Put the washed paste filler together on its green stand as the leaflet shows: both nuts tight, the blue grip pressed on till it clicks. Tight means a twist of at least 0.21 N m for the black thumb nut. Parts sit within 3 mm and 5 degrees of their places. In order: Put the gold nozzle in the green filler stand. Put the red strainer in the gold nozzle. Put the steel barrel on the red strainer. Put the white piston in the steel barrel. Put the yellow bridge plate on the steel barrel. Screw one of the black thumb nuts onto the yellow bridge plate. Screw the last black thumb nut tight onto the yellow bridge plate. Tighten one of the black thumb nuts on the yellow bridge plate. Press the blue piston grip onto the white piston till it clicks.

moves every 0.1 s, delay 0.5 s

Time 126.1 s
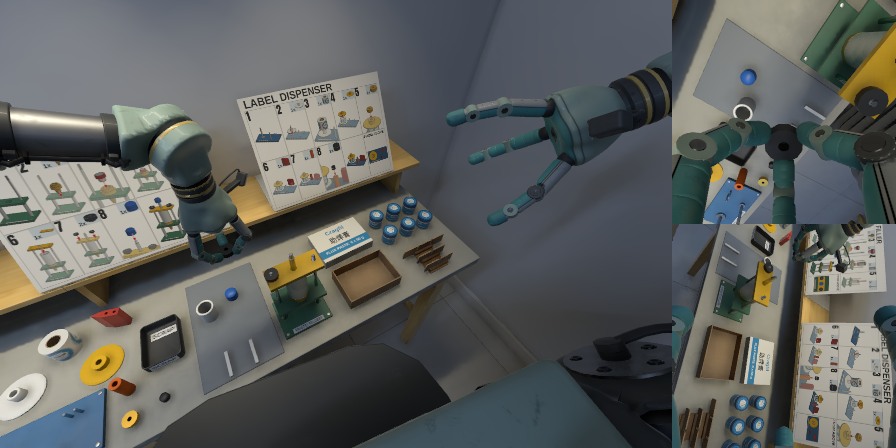C547 R550559332421560512484460590142t500418647i571541647m429541647e626507262 L446609332500600501600500506024t500520646i517490646m483490646e397524287

L540494495500476500500
L540495499500476500500
L540497506500476500500
L539499511500477499500
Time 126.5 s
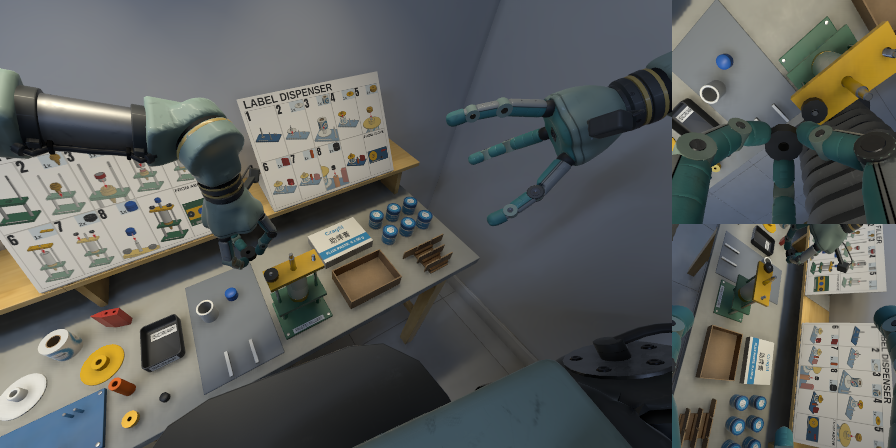C547 R550559332421560512484460590142t500418647i571541647m429541647e626507262 L459605328500600500594500533024t500520646i517490646m483490646e404521290

L535503518500477499500
L529508523500477500500
L520517522501477500500
L511526518501479500500
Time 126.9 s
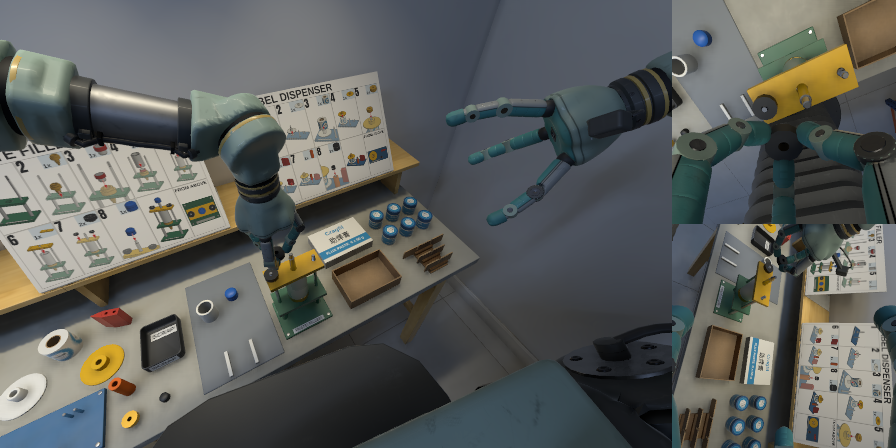C547 R550559332421560512484460590142t500418647i571541647m429541647e626507262 L473603327499600500581500559024t500520646i517490646m483490646e414520294

L504529510501486500500
L501527504
L499517500
hold
